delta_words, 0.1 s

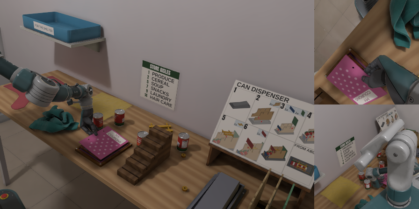R -237 810 1137, 68 53 -51, -52 84 16, 0, tips 17 39 124, 22 53 127, 4 51 125, -13 49 122, -27 48 109. Base. Camera 861, 5 47 88, 100 -10 0

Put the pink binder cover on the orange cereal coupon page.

R left 1 down 2 near 1 tipaway 0t500519493i498485494m500496498r501499500l500499500 B500500500
